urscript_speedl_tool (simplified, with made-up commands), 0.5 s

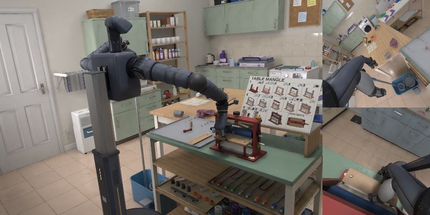R 345 580 1400, 45 89 6, -68 39 -63, 37, tips 15 11 124, 15 82 125, 6 43 74, -10 40 64, -21 39 58. L -242 189 2082, 0 100 0, -74 0 -67, 75, tips 15 -2 125, 24 -92 125, 6 -92 126, -10 -40 66, -21 -40 59. Base. Camera 701, -2 26 97, 100 8 0

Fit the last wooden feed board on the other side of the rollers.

right: speedl(in_tool([0.034, -0.009, -0.116, 0.02, 0.01, -0.04]), a=5)
right: rq_move(148)
right: set_thumb([0.000, -0.005, 0.000])
right: set_index([0.000, 0.009, 0.000])
right: set_middle([0.000, 0.000, 0.000])
right: set_ring([0.000, 0.000, 0.002])
right: set_little([0.000, 0.000, 0.000])
left: speedl(in_tool([0.000, 0.000, 0.000, 0.00, 0.00, 0.00]), a=5)
left: rq_move(55)
left: set_thumb([0.000, 0.000, 0.000])
left: set_index([0.000, 0.000, 0.000])
left: set_middle([0.000, 0.000, 0.000])
left: set_ring([0.000, 0.000, 0.000])
left: set_little([0.000, 0.000, 0.000])
set_base([0.000, 0.000, 0.000])
